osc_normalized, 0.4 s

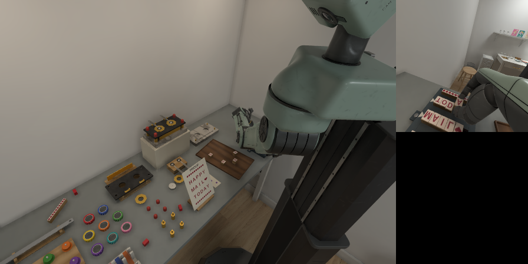R -153 -606 67, -36 -21 -91, -69 72 10, 8, tips 21 37 148, 21 75 150, 8 54 75, -13 52 68. Base. Camera 328 411 931, -5 -79 -62, -100 2 5

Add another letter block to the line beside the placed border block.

[0.001, -0.002, -0.102, 0.014, 0.003, -0.035, 1.00, 0.000, 0.000, 0.000, 0.000, 0.000, 0.000, 0.000, 0.000, 0.000, 0.000, 0.000, 0.000, 0.000, 0.000, 0.000]
